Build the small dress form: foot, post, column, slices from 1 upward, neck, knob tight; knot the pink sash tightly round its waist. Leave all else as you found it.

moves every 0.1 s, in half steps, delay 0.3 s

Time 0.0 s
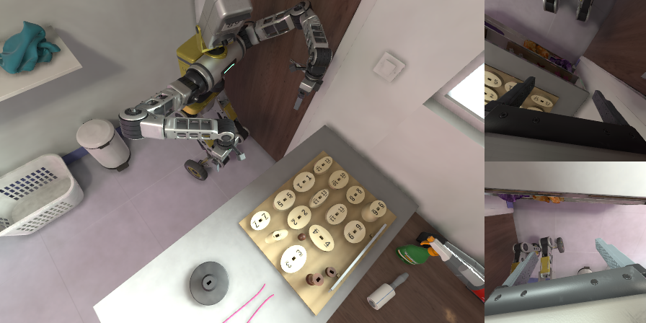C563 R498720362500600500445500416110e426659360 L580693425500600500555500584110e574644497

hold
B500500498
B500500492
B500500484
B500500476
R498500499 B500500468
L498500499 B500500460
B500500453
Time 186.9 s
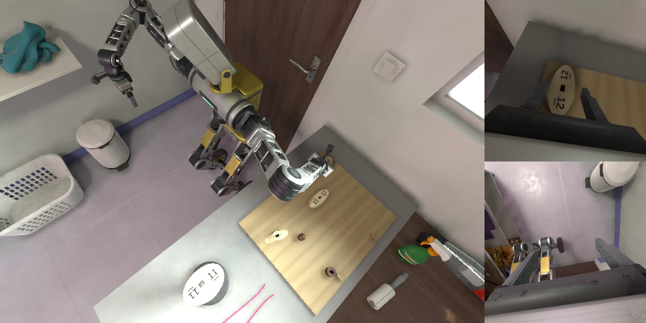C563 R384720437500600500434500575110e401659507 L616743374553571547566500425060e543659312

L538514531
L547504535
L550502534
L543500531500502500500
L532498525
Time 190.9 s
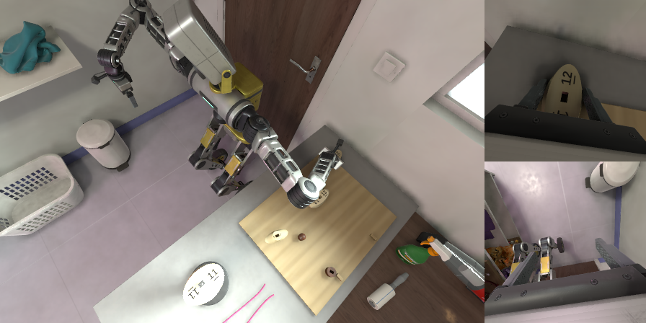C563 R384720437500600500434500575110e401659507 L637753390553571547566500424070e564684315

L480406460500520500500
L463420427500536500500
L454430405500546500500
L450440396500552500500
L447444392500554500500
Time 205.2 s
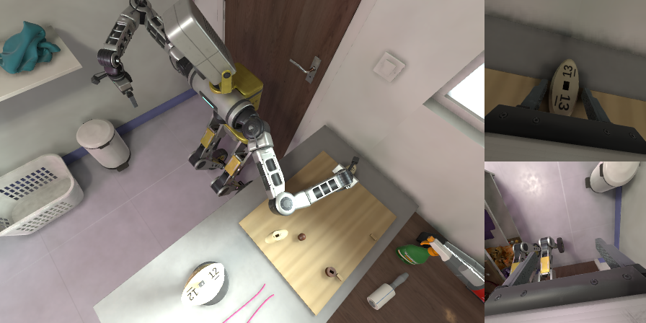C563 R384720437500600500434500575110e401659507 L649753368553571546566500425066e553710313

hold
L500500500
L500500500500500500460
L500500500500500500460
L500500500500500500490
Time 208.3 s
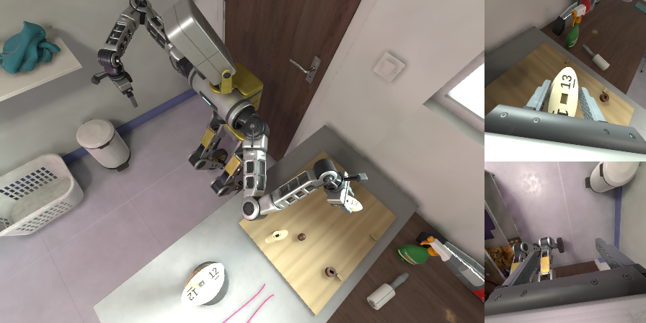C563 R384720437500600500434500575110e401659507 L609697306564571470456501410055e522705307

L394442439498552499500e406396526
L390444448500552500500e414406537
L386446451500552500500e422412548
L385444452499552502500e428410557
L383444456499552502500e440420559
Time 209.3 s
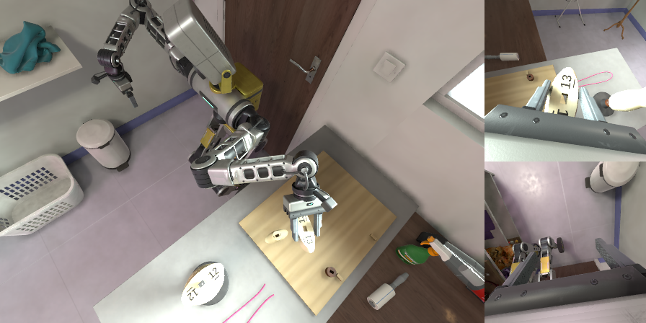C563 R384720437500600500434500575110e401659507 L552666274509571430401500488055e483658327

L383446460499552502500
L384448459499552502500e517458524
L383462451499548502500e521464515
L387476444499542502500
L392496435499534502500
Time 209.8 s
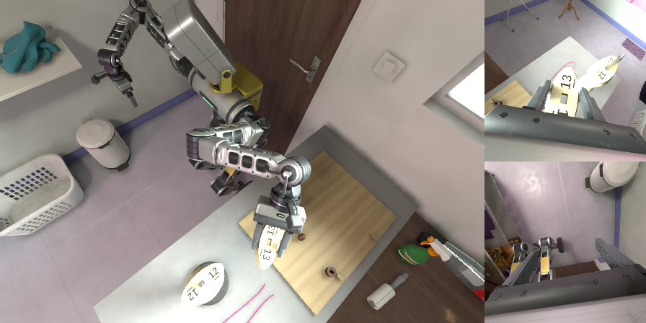C563 R384720438500600500434500575110e401659507 L520651263475571434407500536055e483644338

L399514430499526502500
L419520438499518502500
L444516456499512502500
L473510475499506502500
hold
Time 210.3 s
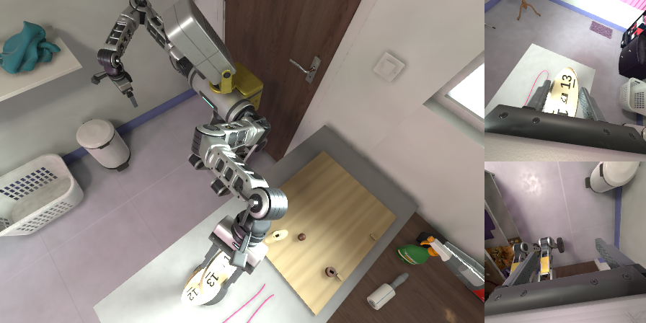C563 R384720437500600500434500575110e401659507 L491648248454571446424500565055e488644333

hold
hold
hold
hold
L497508501501508498500
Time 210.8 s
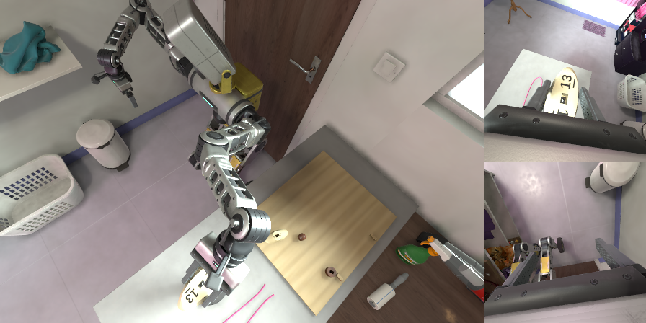C563 R384720437500600500434500575110e401659507 L485650243452570448427500568055e489645331

L493514501501514498500
L495522502501510498500
L497526501
L497526501
L500524500
L500514500
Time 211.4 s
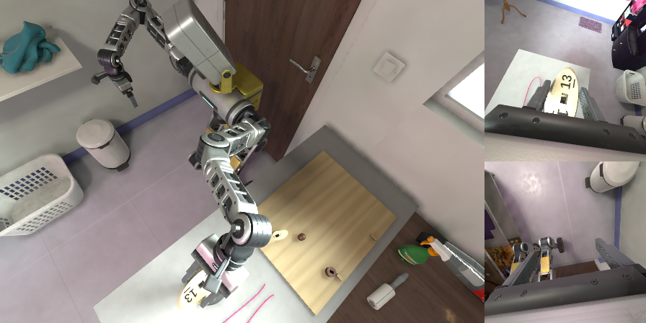C563 R384720437500600500434500575110e401659507 L485653243449571452431500573055e488646331

hold
hold
hold
L500524500
L500546500
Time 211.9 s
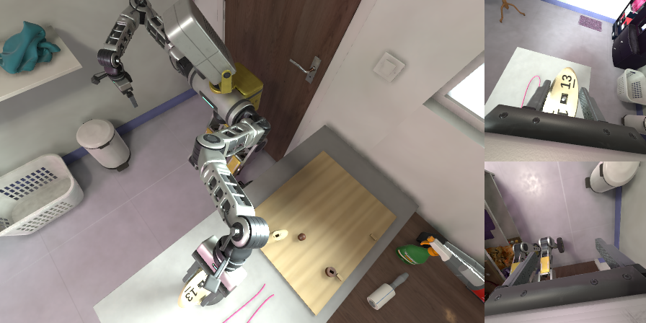C563 R384720437500600500434500575110e401659507 L484657243449571452431500573055e487648331

L500552500
L500540500
L500524500
hold
hold
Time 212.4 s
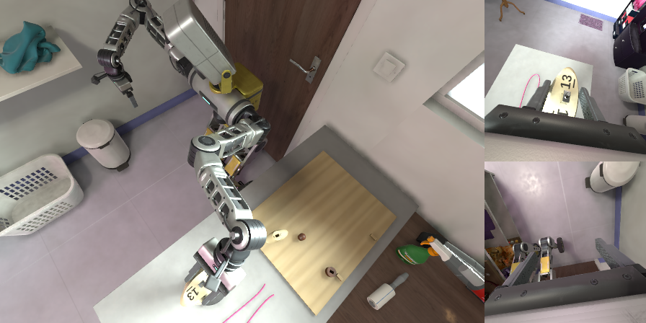C563 R384720437500600500434500575110e401659507 L484667243449571452431500573055e483652331

hold
L500502500500500500516
hold
hold
hold
L502496501
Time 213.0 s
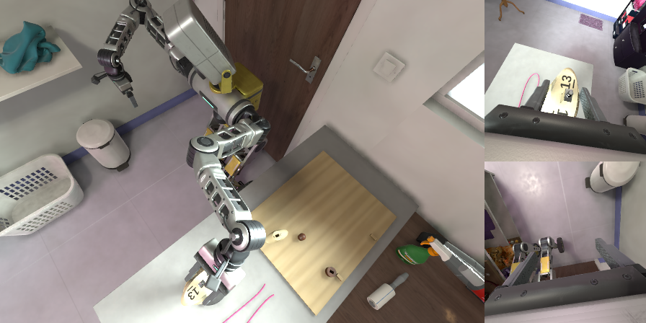C563 R384720437500600500434500575110e401659507 L484668244449571452431500573071e482652331

L512480511
L529464526
L555468551500502500500
L576488571
L583524570500504500500e505468525
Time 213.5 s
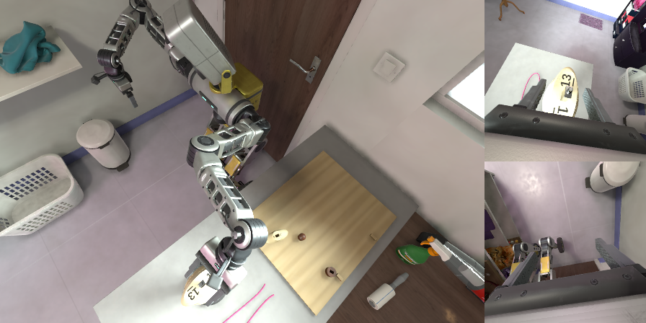C563 R384720437500600500434500575110e401659507 L486665245449571452431500573071e483651332

L580560559500506500497e515462523
L576584550502510501500e520476506
L571594545503510499500e527482491
L568596542503510499500e532490481
L568594542501510498497e536502469
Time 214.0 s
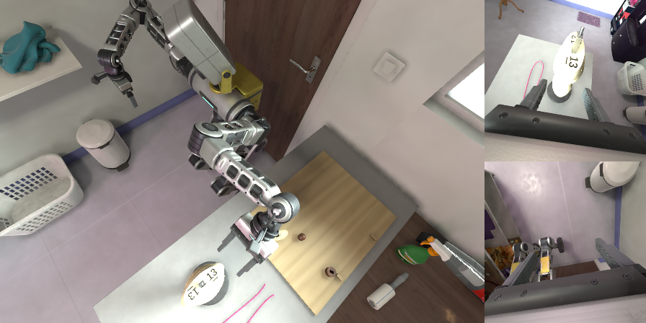C563 R384720438500600500434500575110e401659507 L508673263446570454435500576068e486642337

L571596541501510498500e542512458
L571596541500508500500e558498462
L568594542500508500500e569498461
L568594542501510498497e571514453
L569596540501510498500
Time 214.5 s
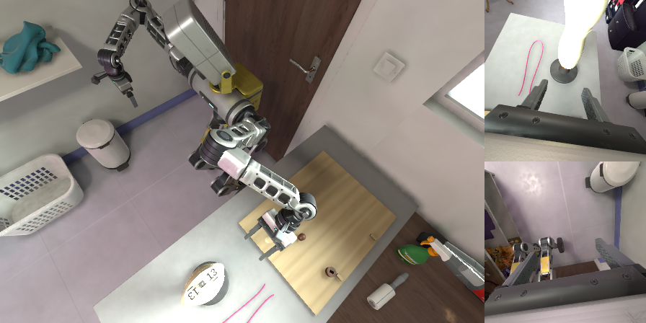C563 R384720437500600500434500575110e401659507 L527699274442571459442500581065e497641329

L569594540500510500500
L568592542500510500500
L567590541501508498500
L555574533501506498500
L538552522500506500497
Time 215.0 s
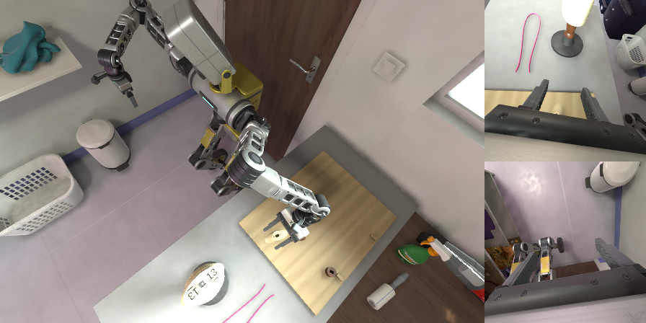C563 R384720437500600500434500575110e401659507 L544722284439570464449500586062e514647318

L519526512500504500497
hold
L500500500
hold
hold
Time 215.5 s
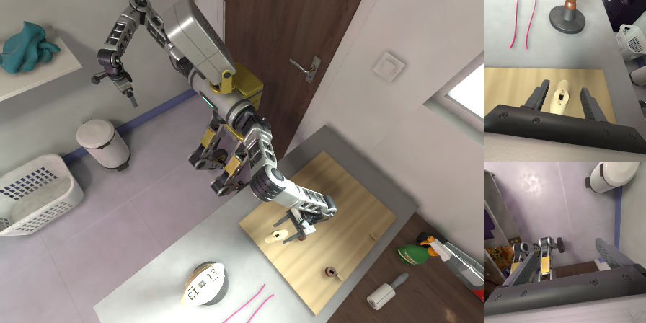C563 R384720437500600500434500575110e401659507 L555737290437570467453500588059e530657311

hold
L500522500500506500500
L499544502500510500500
L499556502500512500500
L500556500500510500500
L500550500
L500538500
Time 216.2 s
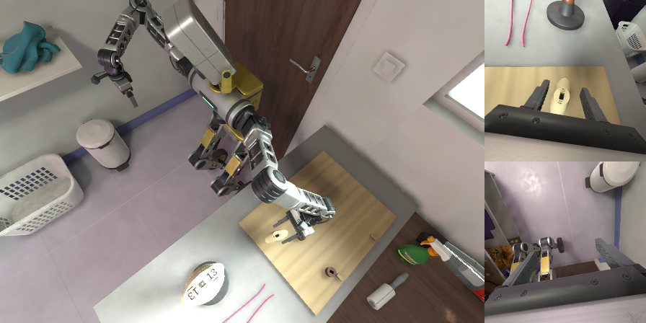C563 R384720437500600500434500575110e401659507 L555743290436571470458500591059e534661310

L500520500
hold
hold
L500500500501500498480
hold
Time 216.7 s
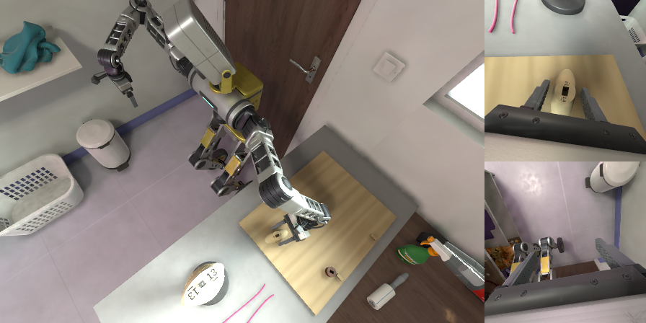C563 R384720437500600500434500575110e401659507 L554753290435570472461500592059e538665309

hold
hold
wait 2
L500478500
L500450500
L498420499
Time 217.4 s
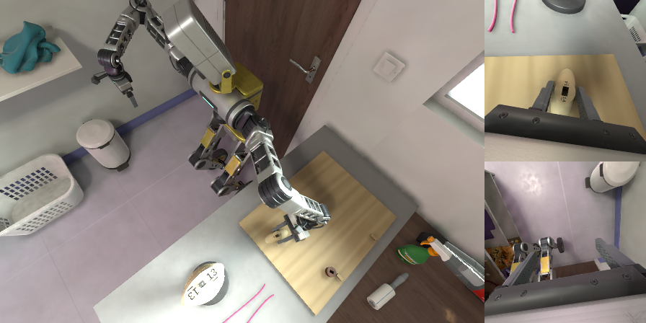C563 R384720437500600500434500575110e401659507 L554753290435571473461500592043e537665309

L497398492
L492390467499496502500e468436528
L489388443499492502500e472438533
L487390428500490500500
L484394422500488500500
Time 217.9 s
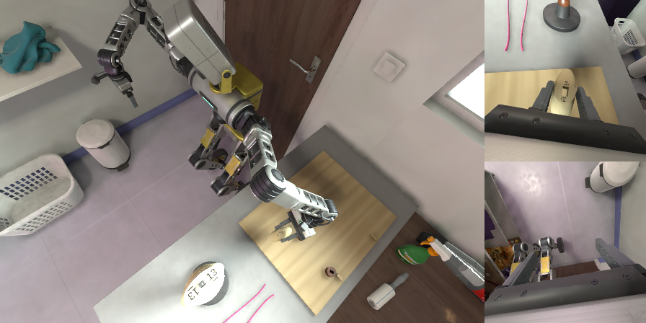C563 R384720437500600500434500575110e401659507 L554731287436571472460500591043e529653313

L478396421499488502500
L475394426499488502500
L466392435497488501500
L456390446498486499500
L444390460500486500500
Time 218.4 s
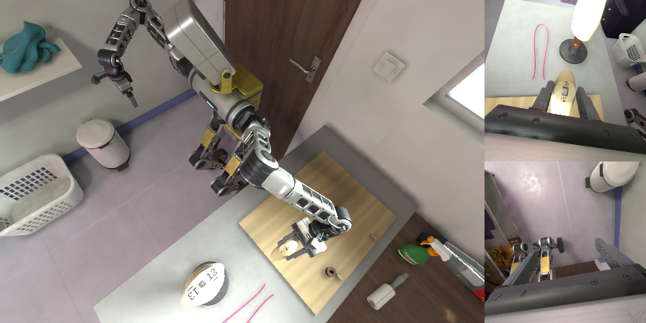C563 R384720437500600500434500575110e401659507 L549702267439571466451499587043e521643319

L434390471499488502500
L425394484499488502500
L419400497500488500500
L415402504500488500500
L415404504500488500500
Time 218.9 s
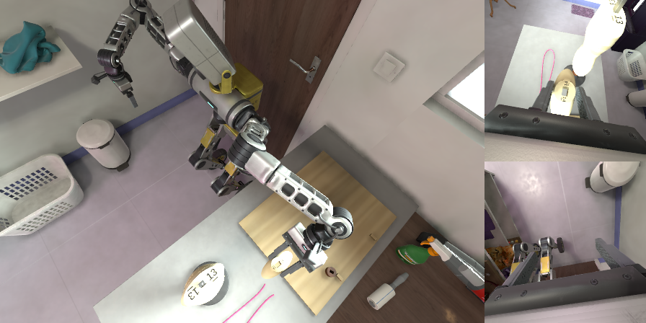C563 R384720437500600500434500575110e401659507 L535675258443571459442500581043e513637326

L409412498499488502500
L401426487499488502500
L394460466500490500500
L395494446500492500500
L413514446499494502500
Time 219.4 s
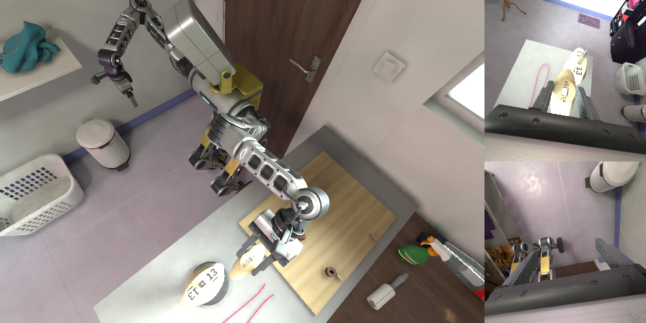C563 R384720437500600500434500575110e401659507 L511649258448571452433500574043e499632338

L438516459499496502500
L468508479
hold
hold
hold
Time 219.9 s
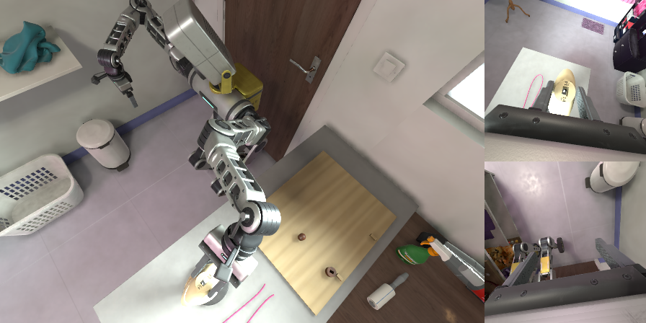C563 R384720437500600500434500575110e401659507 L488648246451571450428500570043e492638336

L496508498500506500500
L493514496500512500500
L495522497500510500500
L498526499
L499526502
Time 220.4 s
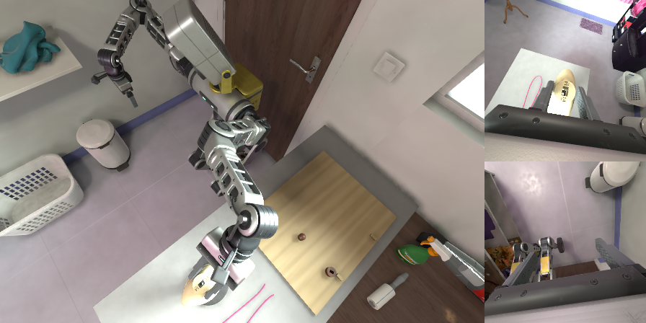C563 R384720437500600500434500575110e401659507 L487650246449571451431500573043e493639335

L500522500
L500514500501500498500
hold
hold
hold
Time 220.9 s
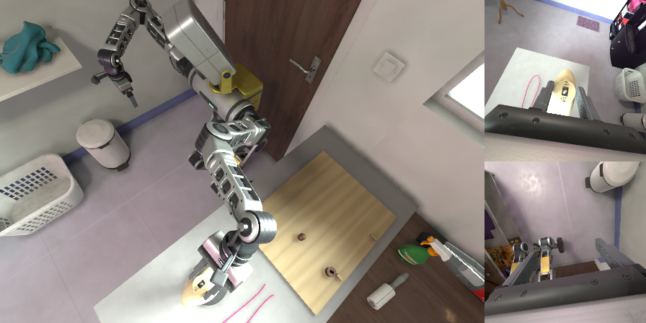C563 R384720437500600500434500575110e401659507 L487655246448571452433500574043e490640335

hold
L500516500
L500532500
L500538500
L500530500
L500516500
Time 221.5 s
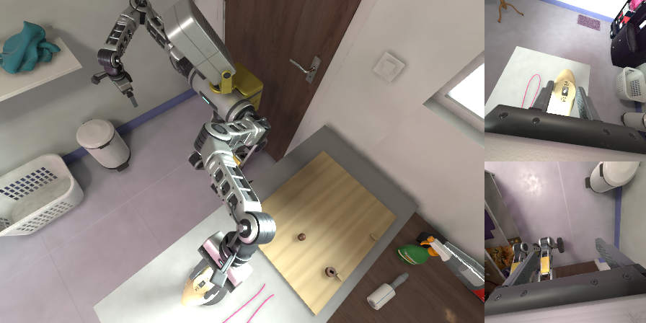C563 R384720437500600500434500575110e401659507 L487658246448571453433500574043e490641335

hold
L500500500
hold
L500500500500500500516
hold
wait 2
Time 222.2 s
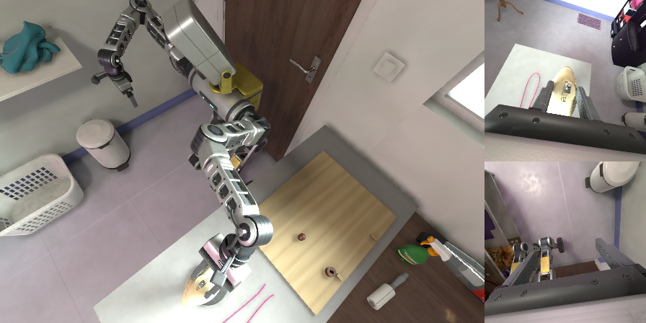C563 R384720437500600500434500575110e401659507 L487663246448571453433500574043e487643335

L502498501
L512482511
L529466526
L559468548500498500500
L583486561500494500500
L599520548500478500500
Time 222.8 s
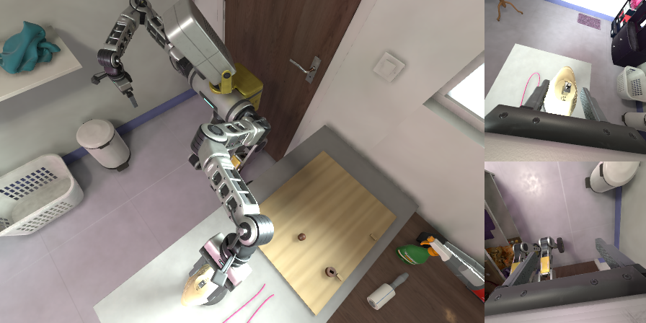C563 R384720437500600500434500575110e401659507 L489660247448571453433500574059e488640337

L607550523500460500500
L608570504502450501500
L609578493503446499500
L608582490501442498500
L607582492501442498500
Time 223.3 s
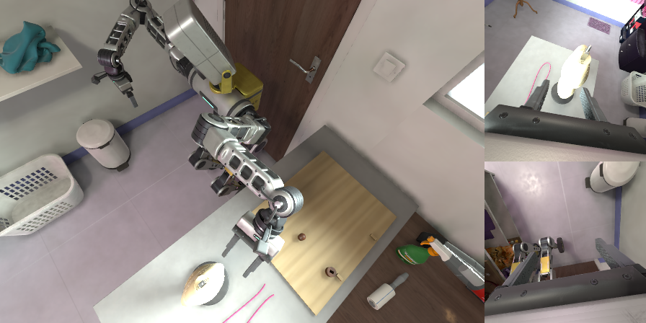C563 R384720438500600500434500575110e401659507 L513664258459570442419500558059e486639340

L608580495500442500500e497536467
L608580495500444500500
L608580495501444498500
L607580497501442498500
L606578498499442497500
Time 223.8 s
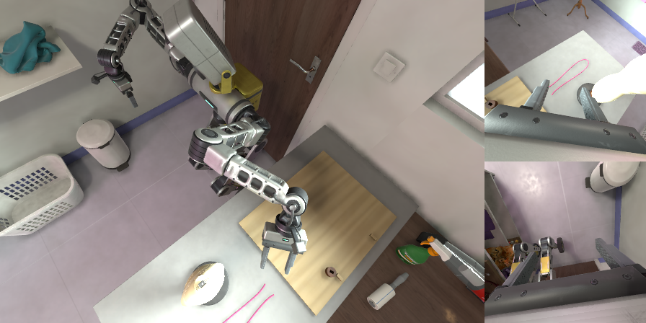C563 R384720437500600500434500575110e401659507 L542686256493571430400499509059e485649331

L608578499498444499497
L608580499500444500497
L606580500500444500500
L605578502500444500500e543556459
L604578504500444500496e554558460
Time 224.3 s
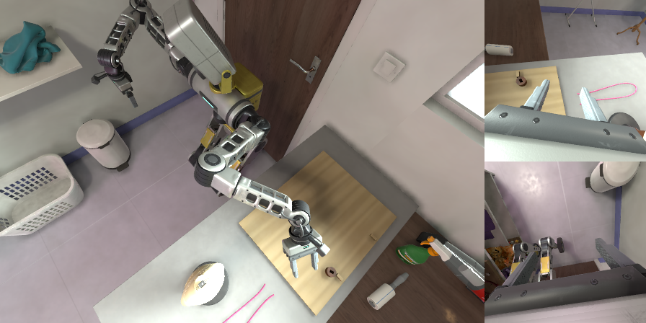C563 R384720437500600500434500575110e401659507 L572707255530571436410500457056e491664318

L602578503501444498500e559566463
L597576503501446498500
L580562503498456499500
L557544502498468499500
L527524500500482500500
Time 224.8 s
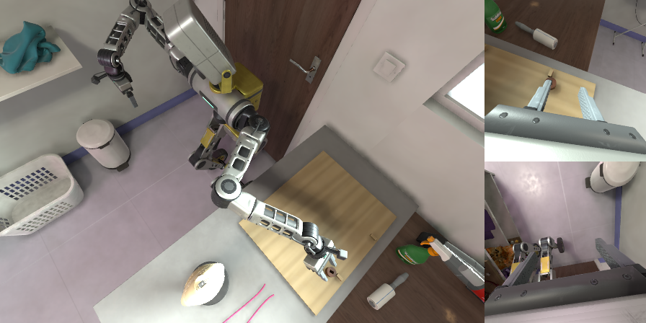C563 R384720437500600500434500575110e401659507 L600728256558571460443501418052e506681308

L507508499
hold
hold
hold
hold
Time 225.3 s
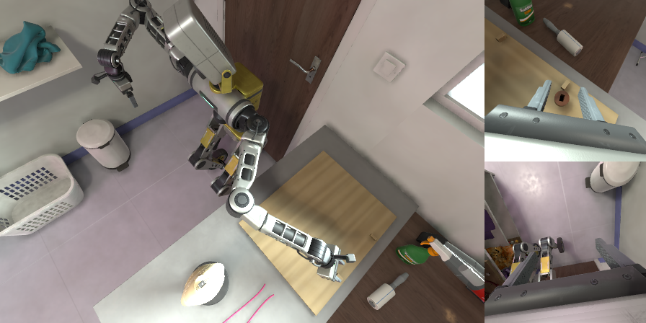C563 R384720437500600500434500575110e401659507 L611736257565571473461500408052e512689306

L498500499
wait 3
L499524497500508500500
L499548497500514500500
L498558499500512500500
L500554500500508500500
L500546500
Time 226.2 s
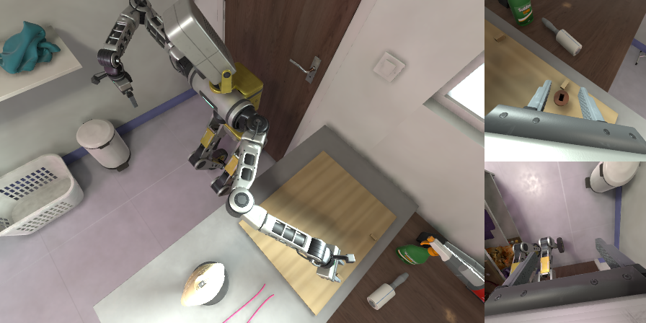C563 R384720438500600500434500575110e401659507 L610740256564571470457500410052e512689306

L500538500
L498522499
hold
L500500500
L500500500500502500460
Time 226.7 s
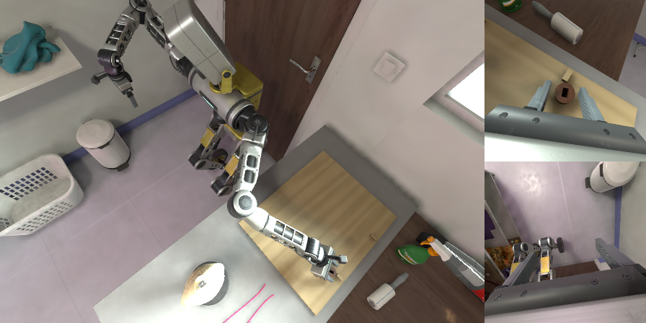C563 R384720437500600500434500575110e401659507 L610752256562571467453500412052e514693306

L500500500500500500460
L500500500500500500460
L500500500500500500490
L500500500500500500490
L500500500500500500490
